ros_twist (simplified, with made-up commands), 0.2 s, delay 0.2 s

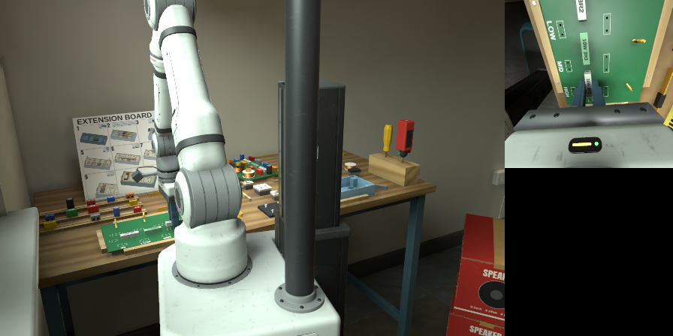R 123 -347 37, 0 1 -100, 22 -98 -1, 11. Base. Camera 142 766 544, -21 -93 -31, -97 23 -2

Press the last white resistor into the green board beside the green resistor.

twist: {linear: {x: 0.000, y: 0.001, z: -0.029}, angular: {x: 0.00, y: 0.00, z: 0.00}}
gripper: {position: 0.000}
cmd_vel: {linear: {x: 0.000, y: 0.000}, angular: {z: 0.00}}
